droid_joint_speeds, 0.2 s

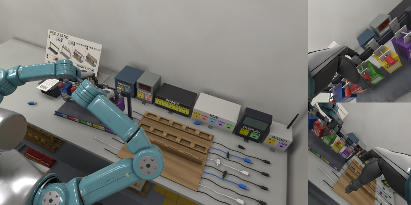R joints 131 53 -67 120 91 -105 65, 447 -218 308, 5 0 -100, 100 1 5, 96, tips 15 -10 124, 21 104 124, 4 104 125. L joints 120 9 -86 75 67 -86 67, 630 2 206, 5 0 -100, -100 -2 -5, 96, tips 15 11 123, 21 -104 125, 4 -104 125. Torso joints 199. Base. Camera -59 -583 948, 68 23 -70, 36 -93 5

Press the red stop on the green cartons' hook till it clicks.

[0.00, 0.00, 0.00, 0.00, 0.00, 0.00, 0.00, 0.00, 0.000, 0.000, 0.000, 0.000, 0.000, 0.000, 0.000, 0.000, 0.000, 0.11, -0.06, 0.10, -0.17, 0.08, -0.09, -0.14, 0.00, 0.000, 0.000, 0.000, 0.000, 0.000, 0.000, 0.000, 0.000, 0.000, 0.000, 0.000, 0.000, 0.00]
